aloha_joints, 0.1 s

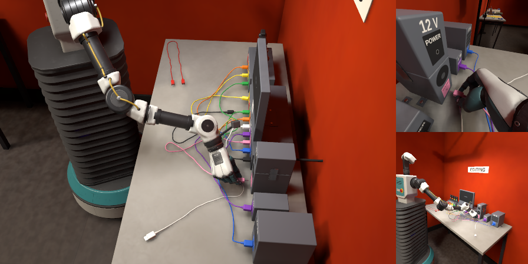R joints 9 48 59 1 -54 123, 398 -750 37, 51 -21 -83, -39 -92 0, 3, tips 17 35 124, 16 60 125, 7 45 63, -10 43 56, -22 42 51. Torso joints 366. Base. Camera 12 -1409 1089, 23 64 -73, 94 -34 0
[0.153, 0.832, 1.029, 0.014, -0.937, 2.149, 0.03, 0.017, 0.035, 0.124, 0.016, 0.060, 0.125, 0.007, 0.045, 0.063, -0.010, 0.043, 0.056, -0.022, 0.042, 0.051, 0.366, 0.000, 0.000, 0.000]

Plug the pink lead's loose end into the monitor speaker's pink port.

[0.179, 0.823, 1.004, 0.003, -0.935, 2.141, 0.00, 0.017, 0.042, 0.122, 0.017, 0.053, 0.123, 0.007, 0.045, 0.062, -0.010, 0.043, 0.057, -0.022, 0.042, 0.051, 0.366, 0.000, 0.000, 0.000]
